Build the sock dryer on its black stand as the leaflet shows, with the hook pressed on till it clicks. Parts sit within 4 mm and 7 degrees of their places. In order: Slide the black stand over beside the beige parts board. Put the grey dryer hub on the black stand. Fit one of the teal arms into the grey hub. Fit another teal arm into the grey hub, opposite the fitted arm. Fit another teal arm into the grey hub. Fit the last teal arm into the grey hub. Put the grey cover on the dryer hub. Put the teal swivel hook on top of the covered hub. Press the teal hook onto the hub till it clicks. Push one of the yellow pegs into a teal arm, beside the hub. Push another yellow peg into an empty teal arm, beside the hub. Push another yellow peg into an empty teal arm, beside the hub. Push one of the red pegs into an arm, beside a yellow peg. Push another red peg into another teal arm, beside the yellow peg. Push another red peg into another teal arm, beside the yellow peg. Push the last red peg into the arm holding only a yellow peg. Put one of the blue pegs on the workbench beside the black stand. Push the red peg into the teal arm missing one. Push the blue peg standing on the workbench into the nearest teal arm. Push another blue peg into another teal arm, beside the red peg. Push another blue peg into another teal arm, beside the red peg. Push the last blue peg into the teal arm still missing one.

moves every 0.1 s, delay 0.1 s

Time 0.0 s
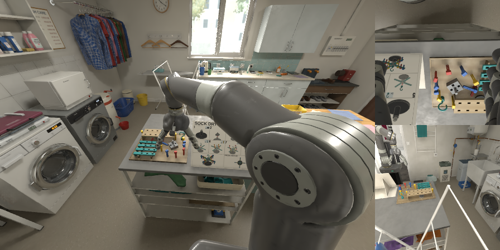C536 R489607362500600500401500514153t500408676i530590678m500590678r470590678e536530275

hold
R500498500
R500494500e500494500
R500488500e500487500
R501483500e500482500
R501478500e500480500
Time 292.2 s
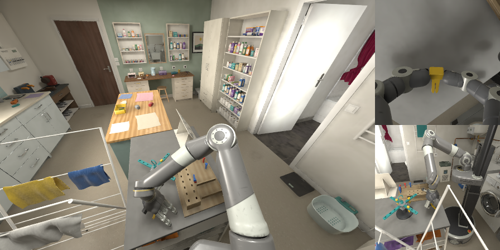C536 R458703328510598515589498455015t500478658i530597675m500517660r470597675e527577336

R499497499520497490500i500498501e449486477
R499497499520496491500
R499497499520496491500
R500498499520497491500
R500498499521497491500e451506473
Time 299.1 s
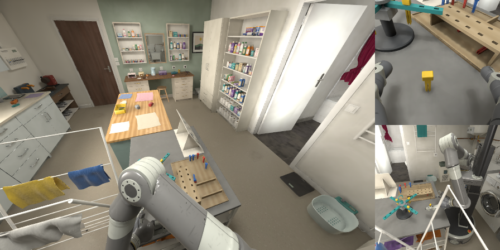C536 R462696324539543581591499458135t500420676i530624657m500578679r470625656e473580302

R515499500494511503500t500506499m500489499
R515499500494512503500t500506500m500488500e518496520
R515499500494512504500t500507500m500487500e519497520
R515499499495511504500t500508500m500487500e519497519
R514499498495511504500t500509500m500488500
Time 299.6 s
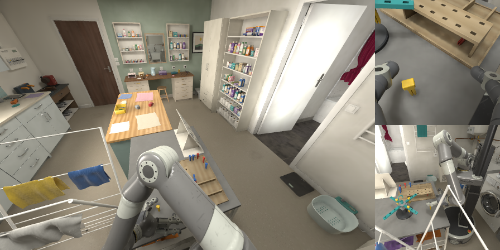C536 R470696324552554566579499439106t500430676i530624657m500559678r470625656e483578312

R510500498495511504500t500509500m500488500
R507500498494510504500t500509500m500488500
R505500497494510505500t500509500m500488500
R504500497495511506500t500510500m500488500
R504500497495510506500t500510500m500488500
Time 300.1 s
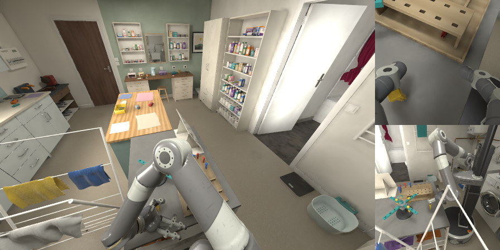C536 R475696322558565549566499425076t500442676i530624657m500541678r470625656e493576320

R504500497495510506500t500510500m500488500
R504500497495510506500t500512500m500488500
R503500497495510506500t500512500m500489500
R503500497495510506500t500512500m500495500e522502514
R502500497496510506500t500512500m500496500
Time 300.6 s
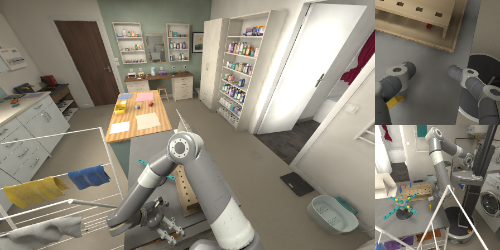C536 R476696320557576531550498413043t500458676i530624657m500523678r470625656e504576327

R500500497496510507500t500512500
R497499498496509507500t500513500
R496499500497509507500t500502500m500498500r500499501
R494499501497509508500t500507498i500497503m500487496r500496503
R494499501497510508500t500504500i500501500m500499500r500500501
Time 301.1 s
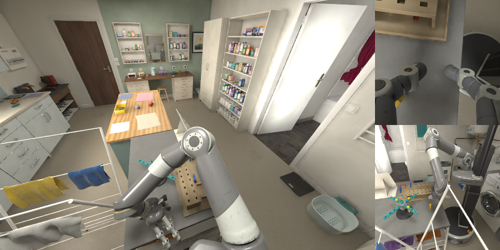C536 R475696318551585516533497406026t500471676i530624657m500520678r470625657e515576332

R495499501497510508500t500505500m500503501e522505510
R495499502497509508500t500502500i500501499m500505501e523506510
R495498502497509508500t500503500m500503501
R495498502498510508500t500502500
R495499503498510508500i500502498
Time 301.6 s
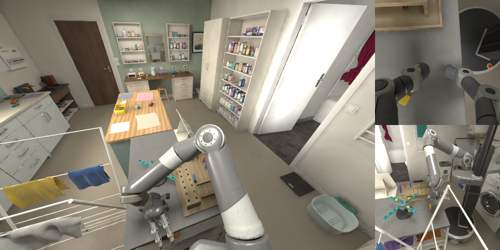C536 R471696319539592503516496401020t500476676i530623658m500519678r470624657e526578337

R493498504498509509500
R491497506499509509500
R490496507499510508500
R490496508499510508500
R491495509500509509500e522506505
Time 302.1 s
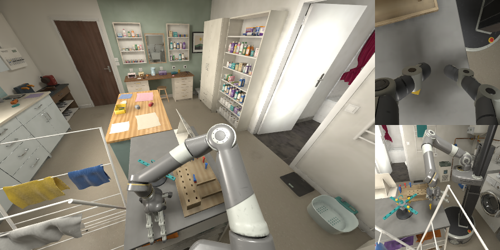C536 R466694322524597494497495400019t500477676i530623659m500520678r470624657e537580339

R491495510500509509500
R492495510500509509500
R491496510500509509500
R491497509501509508500
R492497508501509508500
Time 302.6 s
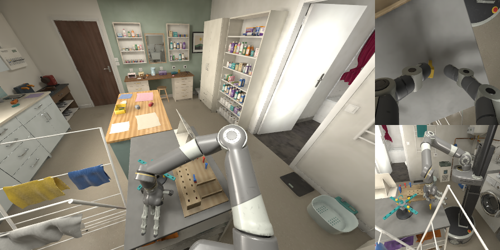C536 R461692327506599492480493402019t500478676i530623659m500520678r470624657e547583341

R494500506501506506500
R497503504500503503500
R498505502500501501500
R499505501
R500503500
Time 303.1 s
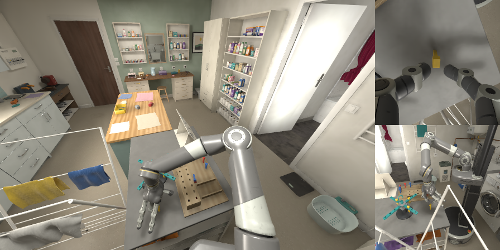C536 R458693330499600493473493404019t500478676i530623659m500520678r470624657e549585342

hold
hold
R500509500
R500517500
R499517500e497512505
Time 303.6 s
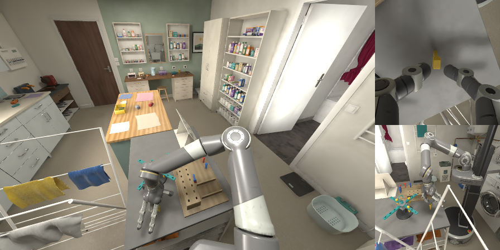C536 R458696330499600493473493404019t500478676i530623659m500520678r470624657e548587343

R500513500
R501507500
R500502500
hold
hold
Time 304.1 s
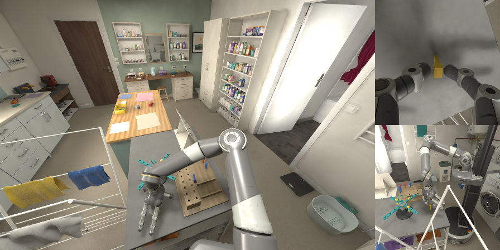C536 R458701330499600493473493404019t500478676i530623659m500520678r470624657e548590344

Rt500504500i500502498m500495500
hold
Rt500505500m500494500
Rt500505500m500494500
Rt500505498i500502498m500491496r500500501
Rt500515493i500499501m500474487r500495505
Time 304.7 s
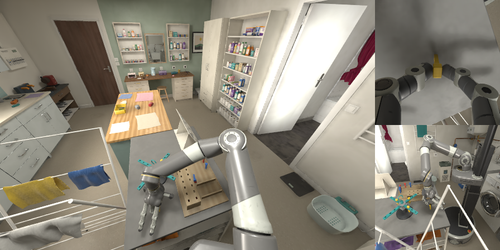C536 R458701330499600493473493404010t500482676i530622660m500515679r470625657e548590344

Rt500526486i500496504m500460475r500493506
Rt500529484i500492506m500457472r500491508
Rt500529485i500491507m500456472r500491507
R500498500i500492506r500493505
R500494500i500492505
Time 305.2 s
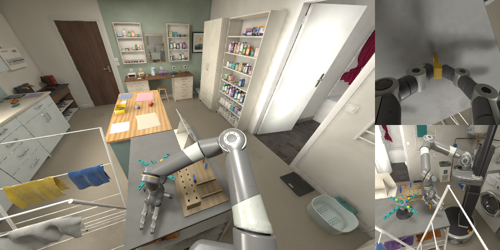C536 R458701330499600493473493404007t500484674i530612667m500514678r470612667e548589344

R500486501i500495503r500495503
R498479504500501500500i500496503r500495503
R493476516500502500500i500494503r500495503
R487475528500503500500i500496502r500495503e495495498
R482473538499503499500i500501499r500495503e490497499
